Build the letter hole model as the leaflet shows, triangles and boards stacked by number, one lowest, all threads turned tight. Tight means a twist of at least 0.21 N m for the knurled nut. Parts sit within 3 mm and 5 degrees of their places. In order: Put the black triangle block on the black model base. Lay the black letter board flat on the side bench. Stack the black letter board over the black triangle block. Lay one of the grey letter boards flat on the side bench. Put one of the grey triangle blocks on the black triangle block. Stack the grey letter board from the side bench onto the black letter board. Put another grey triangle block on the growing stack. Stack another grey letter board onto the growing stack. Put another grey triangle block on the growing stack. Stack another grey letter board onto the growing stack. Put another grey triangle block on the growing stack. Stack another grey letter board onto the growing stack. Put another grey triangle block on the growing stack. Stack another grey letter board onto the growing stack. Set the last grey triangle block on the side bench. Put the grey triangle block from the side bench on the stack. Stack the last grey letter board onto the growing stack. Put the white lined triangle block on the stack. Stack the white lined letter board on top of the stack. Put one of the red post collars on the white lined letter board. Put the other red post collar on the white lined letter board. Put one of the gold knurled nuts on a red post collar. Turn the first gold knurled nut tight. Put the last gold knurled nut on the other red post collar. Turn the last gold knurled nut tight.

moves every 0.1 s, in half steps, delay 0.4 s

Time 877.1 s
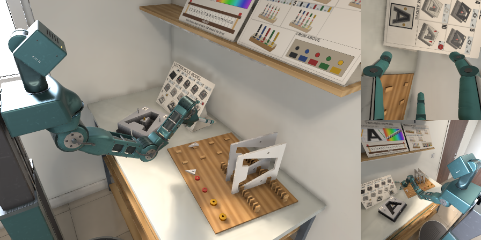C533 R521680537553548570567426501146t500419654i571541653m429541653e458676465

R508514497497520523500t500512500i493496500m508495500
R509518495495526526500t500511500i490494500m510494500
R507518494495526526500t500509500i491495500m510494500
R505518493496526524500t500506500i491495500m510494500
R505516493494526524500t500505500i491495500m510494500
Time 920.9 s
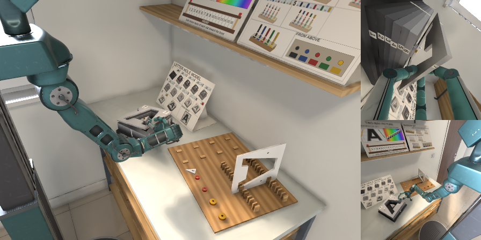C533 R461687535451502587499400502018t500482653i517510652m488507650e435661448

hold
Rt500502498
Rt500500498
Rt500498498
R499500497t500496499
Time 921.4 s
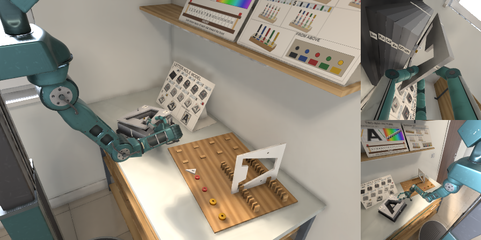C533 R461687535451502587500400502021t500486653i518511652m481511652e435661448

R493500491t500496501
R488500482t500497503
R485500479t500499504
R486500481498500499500t500501504
R491502490489500495500t500505501
R496504498481500490500t500507498
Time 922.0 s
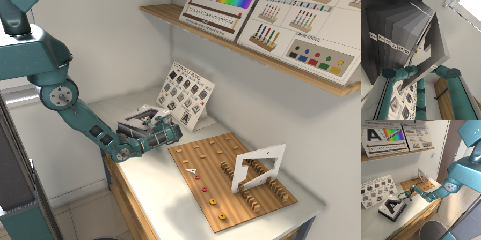C533 R460687534451502587499400501024t500483651i518511652m482511652e434661448

R499504502477500488500t500506495
R499504502475500487500t500504493
R498504504475500487500t500500493m501499500
R498504504475500487500t500498495
R498504504475500487500t500496499m502499501
